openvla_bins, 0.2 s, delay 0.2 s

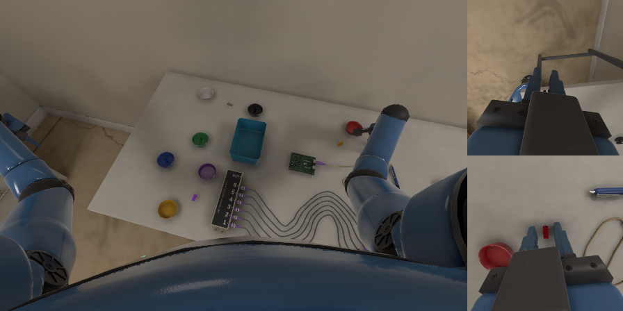R 575 -32 906, 23 44 87, 10 88 -47, 33. L -669 -30 719, -8 40 91, 51 -77 38, 19. Base. Head -6 62. Camera 802, 0 -47 -88

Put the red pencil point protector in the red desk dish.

128 128 128 128 128 128 0 128 128 128 128 128 128 52 128 128 128 128 128
